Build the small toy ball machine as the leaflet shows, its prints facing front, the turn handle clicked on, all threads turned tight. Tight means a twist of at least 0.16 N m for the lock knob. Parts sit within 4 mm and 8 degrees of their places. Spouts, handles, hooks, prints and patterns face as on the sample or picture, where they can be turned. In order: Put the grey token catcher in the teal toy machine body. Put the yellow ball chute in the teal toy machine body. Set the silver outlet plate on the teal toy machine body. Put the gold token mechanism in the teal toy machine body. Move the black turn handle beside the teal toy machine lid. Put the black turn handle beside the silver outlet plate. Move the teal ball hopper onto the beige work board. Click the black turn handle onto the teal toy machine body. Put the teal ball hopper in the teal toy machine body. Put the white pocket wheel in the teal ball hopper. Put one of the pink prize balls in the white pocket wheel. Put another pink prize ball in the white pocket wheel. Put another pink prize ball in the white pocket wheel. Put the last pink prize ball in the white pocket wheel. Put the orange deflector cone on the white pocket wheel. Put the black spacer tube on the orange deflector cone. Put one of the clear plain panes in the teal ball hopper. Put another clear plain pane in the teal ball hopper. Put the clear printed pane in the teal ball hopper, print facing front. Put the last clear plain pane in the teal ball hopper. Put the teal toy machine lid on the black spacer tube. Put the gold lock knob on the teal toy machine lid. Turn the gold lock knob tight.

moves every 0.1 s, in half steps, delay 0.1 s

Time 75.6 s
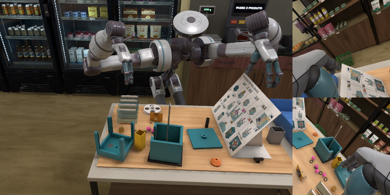C530 R472621514500600500532500405119t521486652i530630654m506630655e404642600 L630602474500600500466500594119t522514652i530370654m506370654e688599578

hold
R500496500 L500496500
R498486501e502494496 L498486501e491510489
R499474503e501484495 L499472503e488512484
R501462502e502472496 L499462503e483504484
R501454502e502460496 L501452502e483490487
R501444502e501452495 L498442501499500498500e478480487
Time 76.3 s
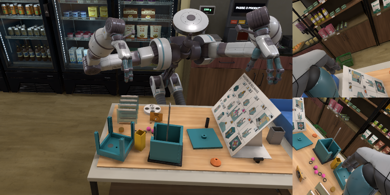C530 R472616515500600500532500405119t521486652i530630654m506630655e405639599 L630597474499600500466500594119t522514652i530370654m506370654e686600576

R500442500e501450495 L500440500e478474490
R500444500e501452497 L500446500e481470493
R499452498e500456500 L500452500500500500500e485470495
R500452500e498456501 L500452500e486470497
R500460500497500499500e499460503 L500458500e489472497
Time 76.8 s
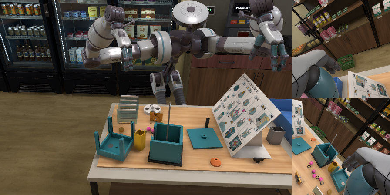C530 R472602515500600500533500405119t521486652i530630654m506630655e405626597 L630582474500600500467500594119t522514652i530370654m506370654e681593573

R500460500e499462503 L500460500e489472497
R500458500e500460500 L500458500e489472497
R500454500e500454500 L500454500e486466497
R500456500e500454500 L500456500e486468497
R500460500e500460500 L500462500e489472497
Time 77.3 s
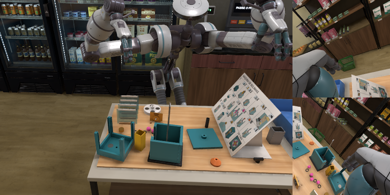C530 R472589515501600499533498405119t521486652i530630654m506630655e405612598 L630570474500600500467500594119t522514652i530370654m506370654e677584572

R500460500e500460500 L500460500e487472498
R500462500e499462503 L499462498e490472499
R500462500e500460500 L500462500e486472499
R500462500e500462500 L500462500e485474498
R500468500e500464500 L500470500e485480498
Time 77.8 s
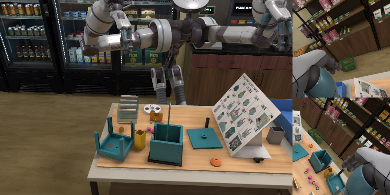C530 R472580515501600499533499405119t521486652i530630654m506630655e405604598 L630561474500600499467500594119t522514652i530370654m506370654e674578572

R499472498e499468503 L499474498e485484498
R499478498503500501500e499472503 L501480497e486488499
R501490497 L502494496e485502495
L502504496e490510495
L501510497503500501500
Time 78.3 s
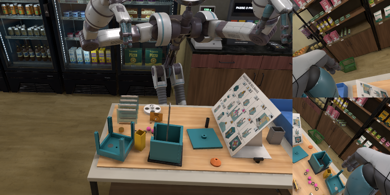C530 R472573515500600500533500405119t521486652i530630654m506630655e405596598 L630554474500600499467501594119t522514652i530370654m506370654e670574571

L499496498
hold
R499498503
B501498498
B503494491
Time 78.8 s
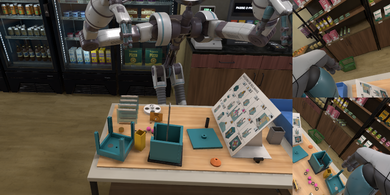C530 R472574514500600500533500405119t521486652i530630654m506630655e405596598 L630556474499600501467499594119t522514652i530370654m506370654e669576571

B507487481
B510480471
B513473463
B516468456
B517465452
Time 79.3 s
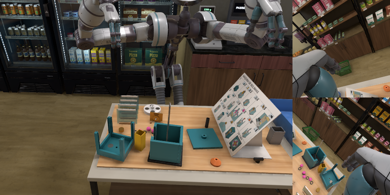C530 R455574516500600500525500403119t521486652i530630654m506630655e394596604 L610556463499600500474499597119t522514652i530370654m506370654e655576557

B518464450
B517464450
B517466452
B515469456
B513473462
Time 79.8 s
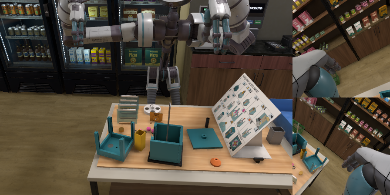C530 R413574523500600500508500400119t521486652i530630654m506630655e369597621 L555556444500600501491499600119t522514652i530370654m506370654e618575528

B510478470
B507485479
B504493490
hold
hold
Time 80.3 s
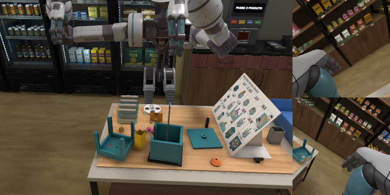C530 R390574530501600500498500400119t521486652i530630654m506630655e356597632 L524556438500600501501499600119t522514652i530370654m506370654e595575516

hold
hold
hold
hold
hold
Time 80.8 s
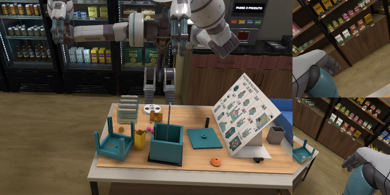C530 R391574530500600500498500400119t521486652i530630654m506630655e356596632 L526556438500600501501499600119t522514652i530370654m506370654e596576516

hold
hold
L500500500i499500500m500503500
Li497500500m500524497
Li494500500m501557479
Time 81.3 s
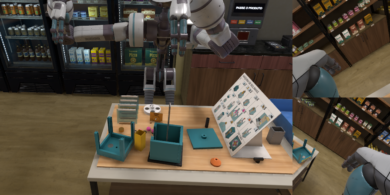C530 R391574530500600500498500400119t521486652i530630654m506630655e356596632 L526556438500600501501499600119t522514652i529370654m506372654e596576516

Li493500499m502568451
Lm502548445
Lm502519461
hold
Lm500501495
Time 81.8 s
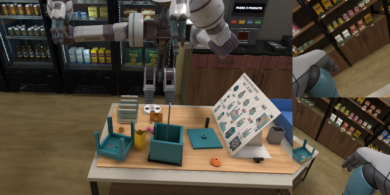C530 R391574530500600500498500400119t521486652i530630654m506630655e356596632 L526556438500600501501499600084t522514652i522374654m508445598e596576516

hold
Lm500500499e514484503
Le534464510
L501498502e543444513
L501500502e543442516
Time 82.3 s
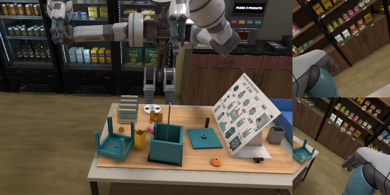C530 R391574530500600500498500400119t521486652i530630654m506630655e356596632 L525556438500600501501499600083t522514652i522374654m508446593e599572517

Le539440518
Le539436521
Le533436524
Re500502500 L500502500e530436526
Le531420532
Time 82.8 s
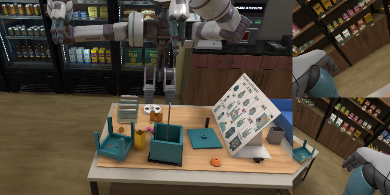C530 R391574530500600500498500400119t521486652i530630654m506630655e356596632 L526555438500600500501500600083t522514652i522374654m508446593e608558521

L503496501500500500500e526420536
Le513434529
L500500500e514434534
Le509434534
L500500500e505436535
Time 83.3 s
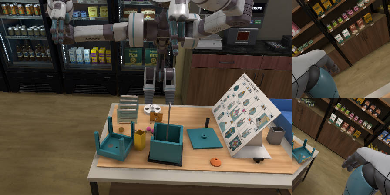C530 R391574530500600500498500400119t521486652i530630654m506630655e356596632 L526556438500600501501499600083t521514652i522375654m508446593e613539529

Le498436536
Le494436536
L500498500e488434538
Le483436538
Le479440539
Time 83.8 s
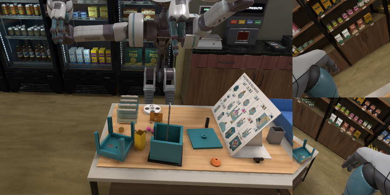C530 R391574530500600500498500400119t521486652i530630654m506630655e356596632 L526555438500600500501500600083t522514652i522374654m508446593e612522539

L500500500e474442539
Le472446538
Le479462527
hold
L502500499
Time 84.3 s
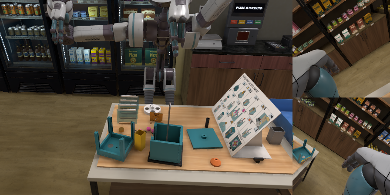C530 R391574530500600500498500400119t521486652i530630654m506630655e356596632 L525555438500600500501500600083t522514652i522375654m508446593e605508548

L503502498
hold
L503500501t500499500i499502500
L515504505500504500500t500496501i500505500e526512496
L536508509500510500500t500492501i500507500e558530491
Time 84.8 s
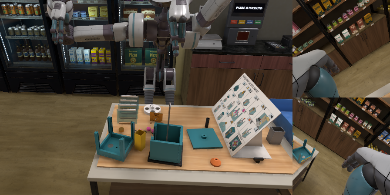C530 R391574530500600500498500400119t521486652i530630654m506630655e356596632 L526556438500600500501500600081t522513652i522378655m508446593e607509548

L563518511501516502500t500490501i500506499e594556485
L584524512501520502500t500489500i500506498e616576486
L600530514501524502500t500490500i500506499e618572498
L604530517501524502500t500489500e611558517
L601530520500524500500t500494500i500506500e601548528
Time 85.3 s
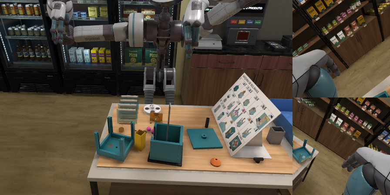C530 R391574530500600500498500400119t521486652i530630654m506630655e356596632 L545561441500600500518500598060t522498653i522389654m508446593e635524548

L600532521502526499500t500495500i500506500e593550530
L601532520502526499500t500495500e588548533
L604532517503524501500t500492500i500507500m500500499e585552535
L605534516501524502500t499499500i499500500m500500499e579556534
L604536517503526501500t500498500i500501500m500501500e571554536
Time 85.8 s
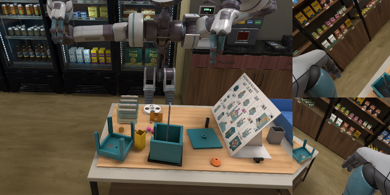C530 R391574530500600500498500400119t521486652i530630654m506630655e356596632 L569569446500600500537500593048t522489653i522397655m508446593e653535554

L605532518502526499500t500501500i500497500m500500501e565550538
L602530518502524499500e560552536
L602530518501524502500e555550537
L602534518501524502500e550548535
L604532517502524499500e542542535
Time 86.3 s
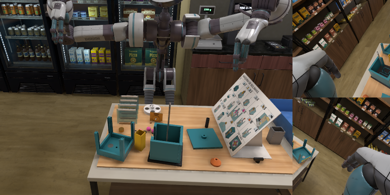C530 R391574530500600500498500400119t521486652i530630654m506630655e356596632 L598578451499600500559500581047t522488653i522395655m508446593e673551566

L604534517502524499500e537542529
L604534517502526499500e532542525
L603532519500526500500e529536525
L602536518502524499500e523530523
L602538518502524499500e520528521
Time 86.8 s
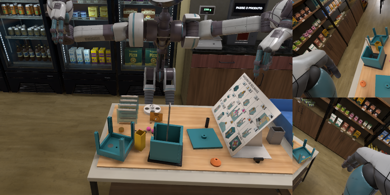C530 R391574530500600500498500400119t521486652i530630654m506630655e356596632 L622586455500600500574500567047t522488653i522395655m508446593e680560572

L599542517502526499500e516528514
L596550516502526499500e513534511
L591556515502524499500e510530505
L587566515502524499500e509530506
L581572514502524499500e505526501
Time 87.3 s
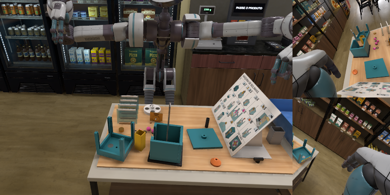C530 R391574530500600500498500400119t521486652i530630654m506630655e356596632 L648598460500600500587500549047t522488653i522395655m508446593e685568577

L573580512502524499500e501524495
L562586509500526500500
L556594508502526499500
L547598509502524499500
L537602508502524499500e492532479
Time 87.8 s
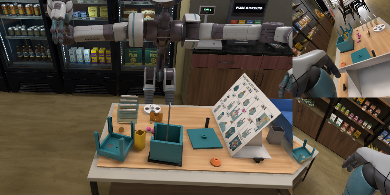C530 R391574530500600500498500400119t521486652i530630654m506630655e356596632 L667621463500600500597500526047t522488653i522395655m508446593e685578575

L529604506500524500500e490532476
L521604504500524500500e486532473
L511602503500524500500e484536474
L504594500499522498500e483530473
L503578501501518497500
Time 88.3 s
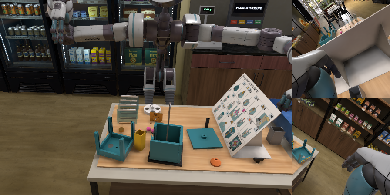C530 R391574530500600500498500400119t521486652i530630654m506630655e356596632 L673648465499600500600501505047t522488653i522395655m508446593e682586568

L501558502502514499500
L498534501
hold
hold
hold
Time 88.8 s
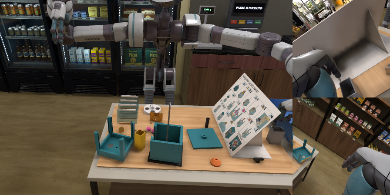C530 R391574530500600500498500400119t521486652i530630654m506630655e356596632 L674659465500600501600500497047t522488653i522395655m508446593e680589565

L488510500499500498500
L476524498497502499500
L476536498
L486540499
L496534500
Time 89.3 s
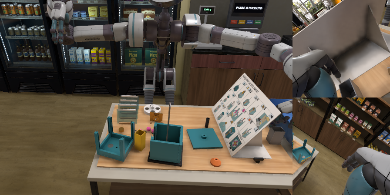C530 R391574530500600500498500400119t521486652i530630654m506630655e356596632 L670664464500600500600500496047t522488653i522395655m508446593e680592566

L500524500
L502512499
L500504500
hold
hold
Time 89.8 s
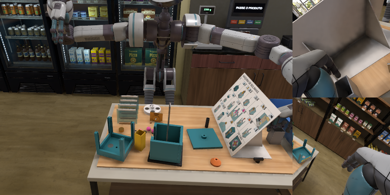C530 R391574530500600500498500400119t521486652i530630654m506630655e356596632 L669668464500600500600500496047t522488653i522395655m508446593e680593565

Lt500498500i500502500
Lt500494500i500506500
Lt500491500i500509500
Lt500489500i500510500
Lt500489500i501511500
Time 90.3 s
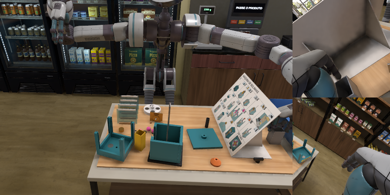C530 R391574530500600500498500400119t521486652i530630654m506630655e356596632 L669668464500600500600500496035t522480653i522404655m508446593e680593565

Lt500499500i500503500m500500499
Lt500494499i500507499m500500497
Lt501487498i502514498m500501496
Lt501482497i502517497m500500496
Lm500500496
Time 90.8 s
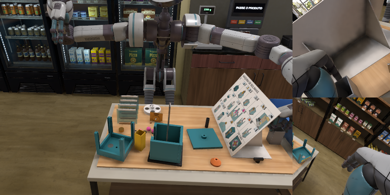C530 R391574530500600500498500400119t521486652i530630654m506630655e356596632 L669668464500600500600500496030t521477653i522408655m509446589e680593565

Lt501480496i502519496m500500496
Lm500500496
Lm500500496
hold
Lt502481497m500500496
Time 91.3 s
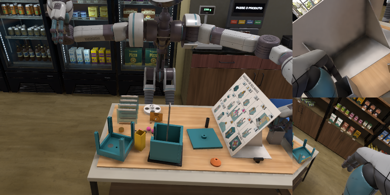C530 R391574530500600500498500400119t521486652i530630654m506630655e356596632 L669668464500600500600500496029t521477653i522408654m509446584e680593565

L500498500
L500484500m500500497e501486502
L500468500m500499498
L500444500499500498500
L498426501
